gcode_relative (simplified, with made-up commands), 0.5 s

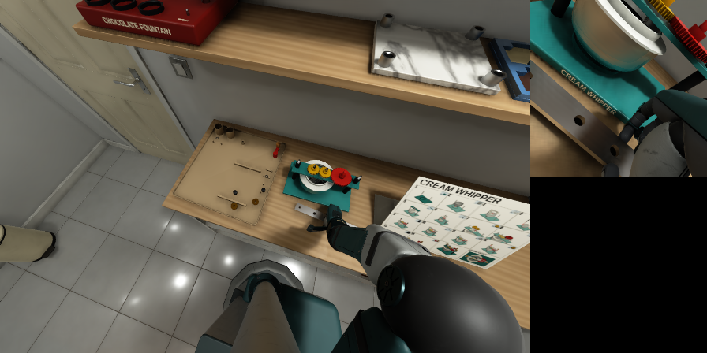R 118 483 16, 2 0 -100, 12 99 0, 18, tips 17 24 107, 17 68 107, 6 45 63. Base. Head 107 63. Camera -79 234 776, -14 43 -89, 95 30 0

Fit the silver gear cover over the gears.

G91 G1 X-7.0 Y20.5 Z73.1 A0.1 B0.0 C1.3 S2.5
